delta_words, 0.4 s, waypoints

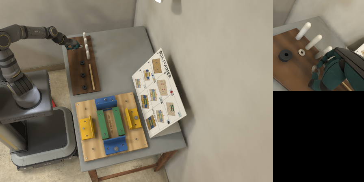R -280 1319 996, 0 100 0, 98 -1 22, 10, tips 15 23 91, 15 53 92, 6 37 54. Base. Camera 1375, 8 88 47, 100 -9 0

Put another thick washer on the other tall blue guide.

R right 69 up 32 near 72 ccw 7 close 10t500503499i501496498m500500500 B500500500
